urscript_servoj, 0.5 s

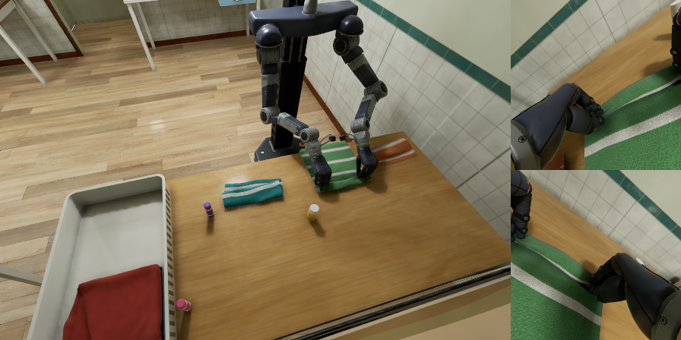R joints 4 30 -24 74 -4 -48 24, 659 -90 827, 31 9 -95, 95 2 31, 0, tips 16 40 124, 21 53 126, 3 52 127, -13 47 122, -28 49 109. L joints 28 53 -80 73 10 -47 62, 667 95 829, 30 -9 -95, -95 -1 -30, 0, tips 17 -36 125, 22 -52 126, 4 -50 126, -12 -47 122, -28 -49 109. Torso joints 556. Base. Camera 1155 -548 1733, -58 14 -80, 25 97 -1
servoj([0.0699, 0.5271, -0.4254, 1.2933, -0.0617, -0.8404, 0.4237]) # right
rq_move(255) # right
set_thumb([0.016, 0.040, 0.124]) # right
set_index([0.021, 0.053, 0.126]) # right
set_middle([0.003, 0.052, 0.127]) # right
set_ring([-0.013, 0.047, 0.122]) # right
set_little([-0.028, 0.049, 0.109]) # right
servoj([0.4907, 0.9315, -1.4009, 1.2656, 0.1676, -0.8275, 1.0783]) # left
rq_move(255) # left
set_thumb([0.017, -0.036, 0.125]) # left
set_index([0.022, -0.052, 0.126]) # left
set_middle([0.004, -0.050, 0.126]) # left
set_ring([-0.012, -0.047, 0.122]) # left
set_little([-0.028, -0.049, 0.109]) # left
set_torso([0.556])
set_base([0.000, 0.000, 0.0000])

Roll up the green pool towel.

servoj([0.0689, 0.5570, -0.4205, 1.2800, -0.0170, -0.8978, 0.4051]) # right
rq_move(254) # right
set_thumb([0.016, 0.048, 0.119]) # right
set_index([0.021, 0.053, 0.124]) # right
set_middle([0.004, 0.057, 0.125]) # right
set_ring([-0.014, 0.061, 0.123]) # right
set_little([-0.030, 0.061, 0.111]) # right
servoj([0.4809, 0.9547, -1.3941, 1.2552, 0.2419, -0.8504, 1.0422]) # left
set_thumb([0.017, -0.046, 0.120]) # left
set_index([0.021, -0.052, 0.125]) # left
set_middle([0.004, -0.057, 0.125]) # left
set_ring([-0.013, -0.061, 0.123]) # left
set_little([-0.030, -0.061, 0.110]) # left
